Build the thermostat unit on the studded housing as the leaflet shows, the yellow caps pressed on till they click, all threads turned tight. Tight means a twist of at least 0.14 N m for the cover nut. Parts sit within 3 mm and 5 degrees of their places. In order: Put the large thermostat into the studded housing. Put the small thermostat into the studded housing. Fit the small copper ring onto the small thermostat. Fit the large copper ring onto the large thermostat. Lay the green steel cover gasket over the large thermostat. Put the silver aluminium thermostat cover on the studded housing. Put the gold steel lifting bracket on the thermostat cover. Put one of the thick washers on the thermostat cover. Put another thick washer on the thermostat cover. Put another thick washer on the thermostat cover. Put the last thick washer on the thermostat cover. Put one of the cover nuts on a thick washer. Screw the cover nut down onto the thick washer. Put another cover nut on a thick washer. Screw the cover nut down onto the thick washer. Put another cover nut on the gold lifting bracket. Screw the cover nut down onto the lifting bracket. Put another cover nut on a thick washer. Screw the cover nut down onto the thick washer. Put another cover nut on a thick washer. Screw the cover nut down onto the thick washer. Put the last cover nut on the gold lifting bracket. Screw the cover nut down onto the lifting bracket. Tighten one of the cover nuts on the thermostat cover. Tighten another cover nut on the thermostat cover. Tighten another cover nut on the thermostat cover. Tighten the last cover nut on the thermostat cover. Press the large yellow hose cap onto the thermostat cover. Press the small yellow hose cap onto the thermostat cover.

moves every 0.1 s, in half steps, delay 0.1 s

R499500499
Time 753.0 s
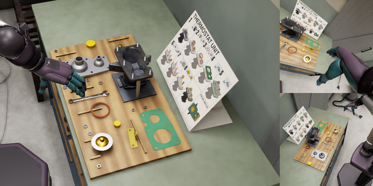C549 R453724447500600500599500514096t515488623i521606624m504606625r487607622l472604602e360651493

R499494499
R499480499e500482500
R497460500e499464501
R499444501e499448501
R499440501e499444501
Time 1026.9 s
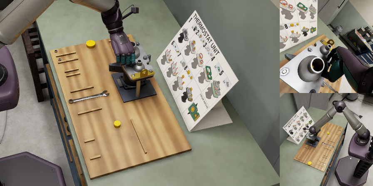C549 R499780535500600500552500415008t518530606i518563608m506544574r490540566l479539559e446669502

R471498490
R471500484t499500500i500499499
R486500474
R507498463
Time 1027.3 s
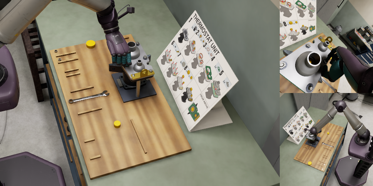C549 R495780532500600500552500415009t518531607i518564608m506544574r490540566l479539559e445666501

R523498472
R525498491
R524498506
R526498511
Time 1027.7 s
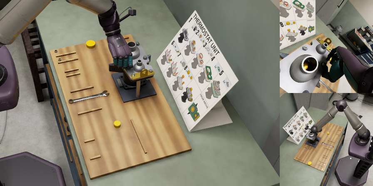C549 R498780530500600500552500415009t515529607i518564608m506544574r490540566l479539559e445667499

R512498522t503501499
R494498530t504502498
R477500522
R472498504t500501500
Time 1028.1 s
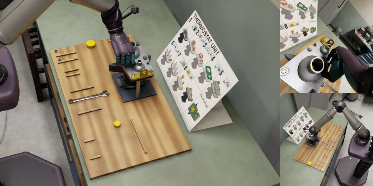C549 R499780534500600500552500415009t519530606i518564608m506544574r490540566l479539559e446668502

R471498490
R471500484t499500501i500499500
R486500474
R507498463i500498500
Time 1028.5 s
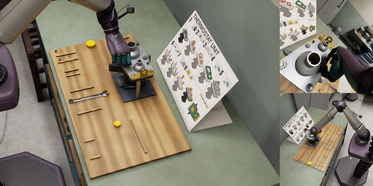C549 R495780532500600500552500415009t518531607i518565608m506544574r490540566l479539559e445666501

R523498472
R525498491
R524500506
R524498512
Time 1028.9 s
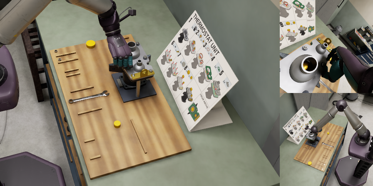C549 R498780530500600500552500415010t515529607i518564608m506544574r490540566l479539559e446667499

R513498524t503502499
R494498533t503503498
R477498522
R472498504
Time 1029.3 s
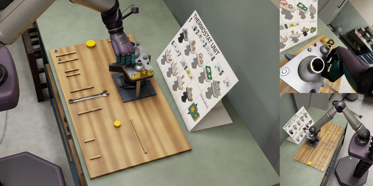C549 R499780535500600500552500415008t518531606i518564608m506544574r490540566l479539559e446669502

R474498484t499500500
R474500478i500499499
R478500482i500498499
hold
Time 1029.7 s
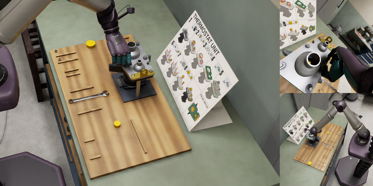C549 R496780532500600500552500415008t518531606i518564608m506544574r490540566l479539559e445667501

hold
hold
R510498487
R519498480
R525498482
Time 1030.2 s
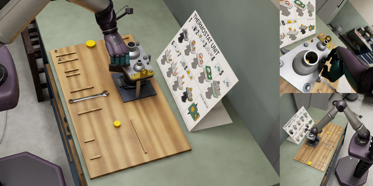C549 R495780532500600500552500415008t517531606i518564608m506544574r490540566l479539559e445666500

R524500495
R524498504
R527498506t502501500
R510498518
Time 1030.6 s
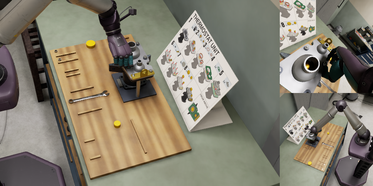C549 R499780531500600500553500415010t516529607i518564608m506544574r490540566l479539559e446668500

R492498529t502502499e498506523
R477498522
R472498504
R471498490
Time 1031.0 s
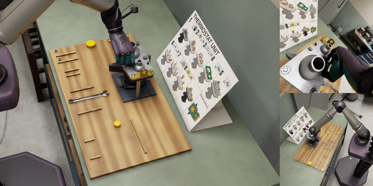C549 R499780535500600500552500415008t518531606i518564608m506544574r490540566l479539559e446668502

R471500484
R486500474t499500500
R507500463
R522498471
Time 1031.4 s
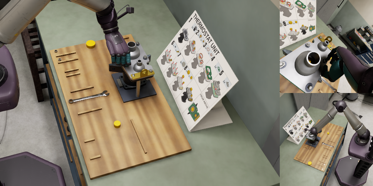C549 R495780533500600500552500415009t518531606i517565608m506544574r490540566l479539559e444666501

R525498491
R524498506
R526498511t502501500
R512498522t504501499
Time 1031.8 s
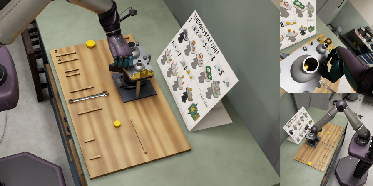C549 R499780531500600500553500415010t514529607i518564608m506544574r490540566l479539559e446668500

R495498531t504502499
R478498523
R470498505t500501500
R470498488
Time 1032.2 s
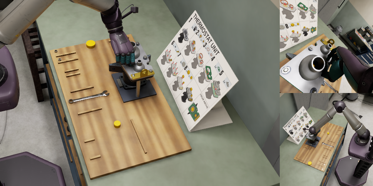C549 R499780535500600500552500415009t519530606i518564608m506544574r490540566l479539559e446668502

R473500482t499500500
R488500472
R507500463
R522498471
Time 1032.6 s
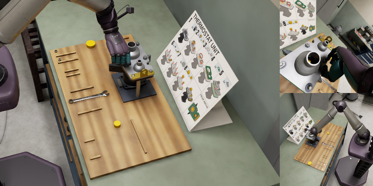C549 R496780532500600500552500415009t518530606i518564608m506544574r490540566l479539559e444666500

R524498492
R526498508
R527498512
R512498522t503501499
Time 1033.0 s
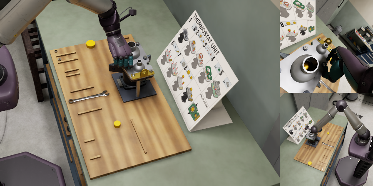C549 R498780530500600500553500415010t515529607i518564608m506544574r490540566l479539559e445667500

R494498530
R477498522t502502499
R472498504t500501500
R471498490
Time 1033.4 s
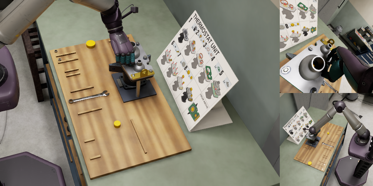C549 R499780535500600500552500415009t518530606i518564608m506544574r490540566l479539559e446668502

R471500484t499500500
R486500474
R507498463
R523498472
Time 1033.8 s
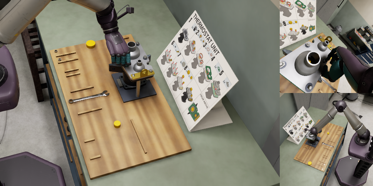C549 R496780532500600500552500415009t518531606i518564608m506544574r490540566l479539559e445666500

R525498491
R526500505
R526498511
R512500522t503501499
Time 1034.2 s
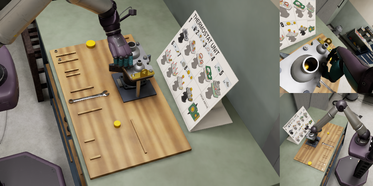C549 R499780531500600500553500415010t515529607i518564608m506544574r490540566l479539559e446668500

R494498530t503502499
R477498522t502502499
R472498504t501500500
R474498484t499500500
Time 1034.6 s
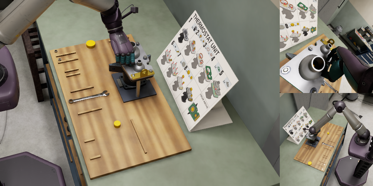C549 R499780535500600500552500415008t518531606i518564608m506544574r490540566l479539559e446668502

R475500477
R478498482t499500500
hold
hold
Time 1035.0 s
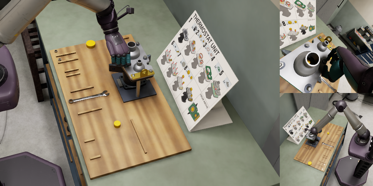C549 R495780532500600500552500415008t517530606i518564608m506544574r490540566l479539559e444666500

hold
R511500488501500501500
R521500481
R526500484
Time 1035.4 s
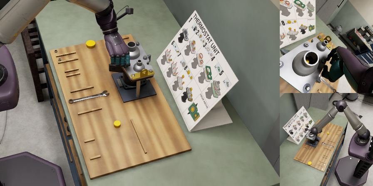C549 R496780531500600500552500415008t517530606i518564608m506544574r490540566l479539559e445666500

R522500494
R523498502
R524498506
R510498518t502502499
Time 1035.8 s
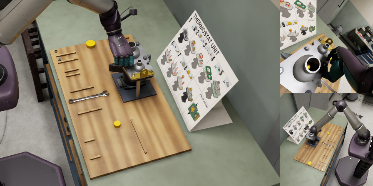C549 R500780531500600501553501415010t516529607i518564608m506544574r490540566l479539559e446668500

R491498530
R477498522
R472498504
R471498490
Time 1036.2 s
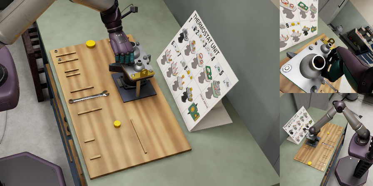C549 R498780535500600500552500415009t518531606i518564608m506544574r490540566l479539559e446668501

R471500484
R486500474t499500500
R506500464
R522500474
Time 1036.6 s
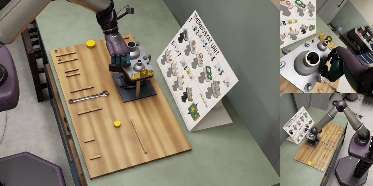C549 R496780532500600500552500415008t518531606i518564608m506544574r490540566l479539559e445667500

R525498491
R526498505
R526498511t502500500
R512498522t504501500
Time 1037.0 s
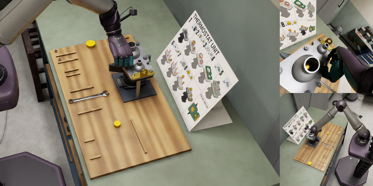C549 R499780531500600501553501415010t515529607i518564608m506544574r490540566l479539559e446668499

R495498531t504502499
R477498522
R472498504t500501500
R471498490t499500500
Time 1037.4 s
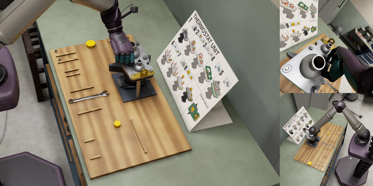C549 R498780535500600500552500415009t519531606i518564608m506544574r490540566l479539559e446668501

R471500484e487486499
R486500474
R506500464
R520500473
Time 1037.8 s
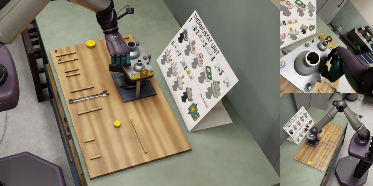C549 R496780532500600501552501415008t518531606i518564608m506544574r490540566l479539559e445667501

R525498491
R526498505
R527498512
R513498521t503501499
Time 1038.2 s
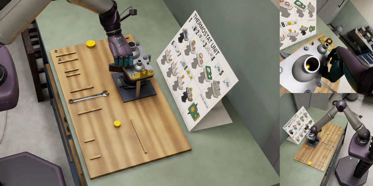C549 R499780531500600501553501415010t516529607i518564608m506544574r490540566l479539559e446668500

R494498530
R477498522
R470498505
R471498490
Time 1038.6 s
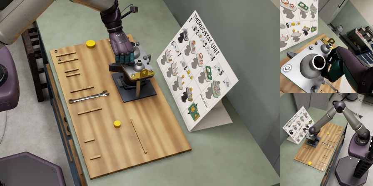C549 R499780535500600500552500415009t518530606i518565608m506544574r490540566l479539559e446668502

R470500483t499500500
R486500471
R507500463
R523500472i500498499
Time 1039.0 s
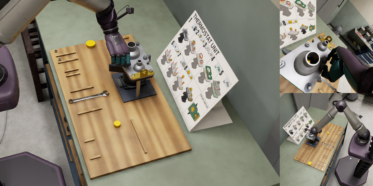C549 R496780531500600501552501415009t517530606i518564608m506544574r490540566l479539559e445666500

R525498491
R524498506i500499500
R526498511t503501500i500500501
R513500524t505501499
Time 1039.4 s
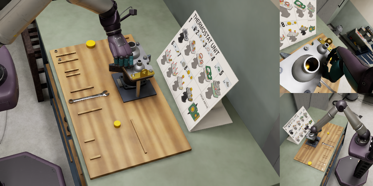C549 R499780531500600501553501415010t515529607i518563608m506544574r490540566l479539559e445667499

R494498530t504502499
R477498522
R472498504t500501500
R474498484i500500499
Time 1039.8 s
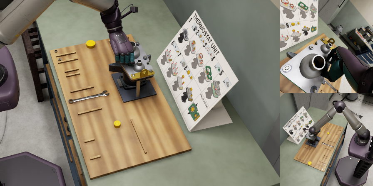C549 R499780535500600500552500415008t519531606i518564609m506544574r490540566l479540559e446669502

R475500477t499500500
R475500480
Rt499499500
hold
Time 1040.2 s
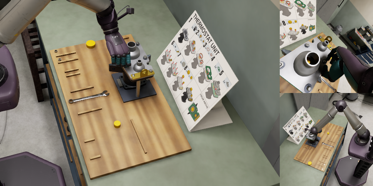C549 R495780532500600501552501415008t518531606i518564608m506544574r490540566l479540559e445666500

hold
hold
hold
R510496487
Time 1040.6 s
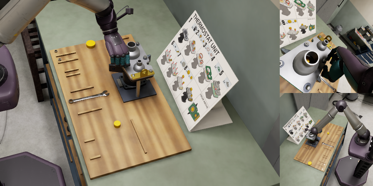C549 R495780532500600500552500415009t518530606i518564608m506544574r490540566l479540559e444666500

R521496478
R525496482
R522498494
R523498502
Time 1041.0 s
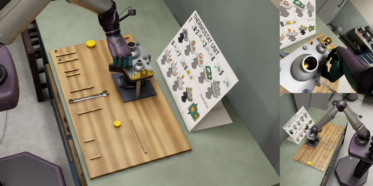C549 R498780530500600501552501415010t516529607i518564608m506544574r490540566l479540559e445667499

R526500505499500499500
R512500519t502501499
R492500529t502502499
R477500522t501502499
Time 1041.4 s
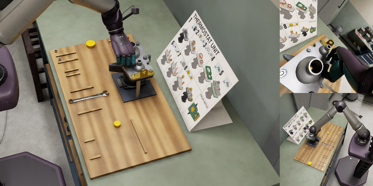C549 R501780533500600500552500415009t518530606i518564608m506544574r490540566l479540559e446669501

R472498504t500501500
R471498490
R471498484
R486498474
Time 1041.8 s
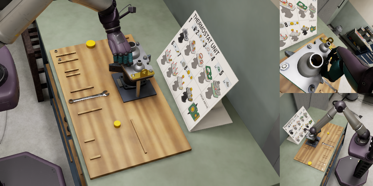C549 R496780533500600500552500415009t518531606i518566608m506544574r490540566l479540559e445667501

R507498463i500497499
R522500471
R525500491i500499500
R526500505t500501500
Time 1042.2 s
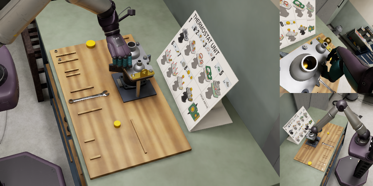C549 R497780530500600500553500415010t517529607i518563607m506544574r490540566l479540559e445666499

R527500509t501502499i500501500
R512500519
R492498529
R477498522t501502498
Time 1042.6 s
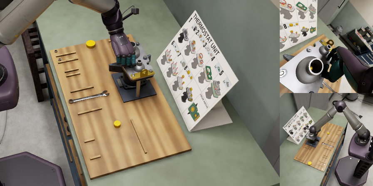C549 R501780533500600500552500415009t517530606i518564607m506544574r490540566l479540559e446669501

R472498506t501501499
R471498490t501500500
R471500484t500499501i500498500
R488498472i500497500
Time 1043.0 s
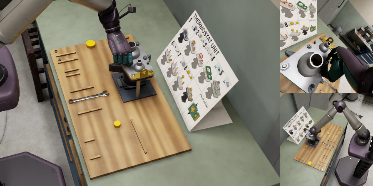C549 R497780533500600500552500415009t518531606i518566608m506544574r490540566l479540559e446668501

R509498464
R523500472
R525500491
R526500505
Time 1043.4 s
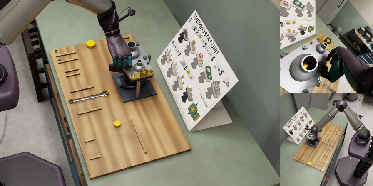C549 R498780530500600500553500415010t516529607i518563608m506544574r490540566l479540559e445667499

R527498509t501502499
R511498521
R491498530t502503499
R477500522t501503499
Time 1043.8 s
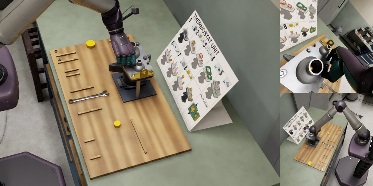C549 R500780533500600500552500415009t517530606i518563608m506544574r490540566l479540559e446669501

R472498504t500501500
R474498484
R472500477t500499500i500499499
R478498482t500499500
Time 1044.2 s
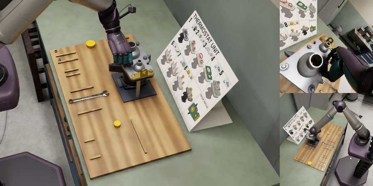C549 R496780533500600500552500415008t518531606i518565608m506544574r490540566l479540559e445667501

Ri500498499
Ri500499500
hold
hold
R511500488
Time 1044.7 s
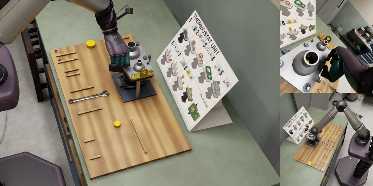C549 R495780532500600500552500415008t518530606i518563608m506544574r490540566l479540559e444666500

R521502481
R524502484
R522500494
R523498502
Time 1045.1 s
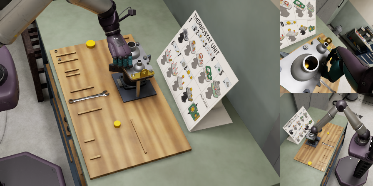C549 R498780530500600500553500415009t517529607i518563608m506544574r490540566l479540559e446667499

R526498505
R512498519
R491500530e498506523
R477500522t501502499e493498519
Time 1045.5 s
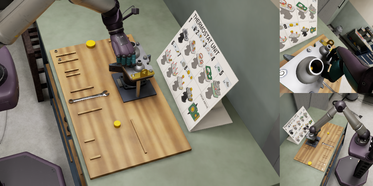C549 R501780532500600500553500415009t517530607i518563608m506544574r490540566l479540559e447669500

R472498504t500501500e490490507
R471498490e489486498
R470500483t500499500i500499499
R484500471
